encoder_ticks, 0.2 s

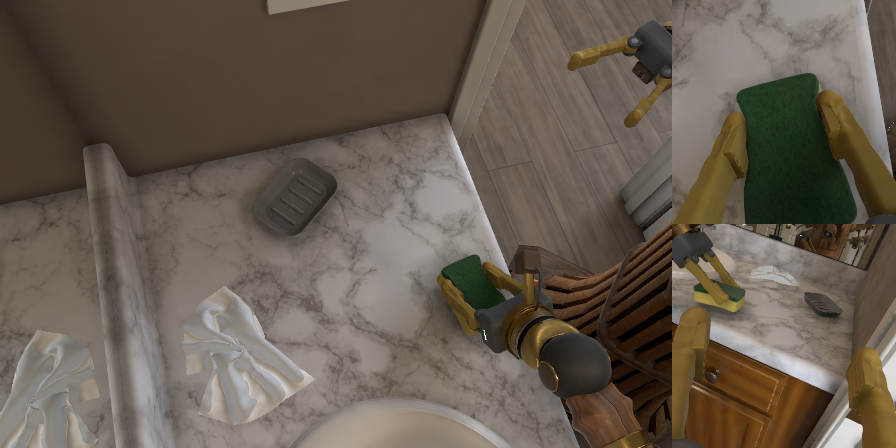R joints 112 44 43 146 132 -43 -49, 351 -9 141, 45 89 -8, 89 -45 -1, 100. L joints 105 100 62 138 72 35 8, 386 307 41, 61 -43 -67, -57 -82 0, 48. Torso joints 347. Camera 422 655 841, 19 -38 -91, -86 -50 3
3323,2553,2541,3707,3555,1559,1491,100,3241,3188,2758,3622,2864,2442,2141,48,347

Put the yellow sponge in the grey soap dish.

3323,2553,2541,3706,3555,1559,1491,100,3277,3174,2791,3638,2841,2502,2239,47,347
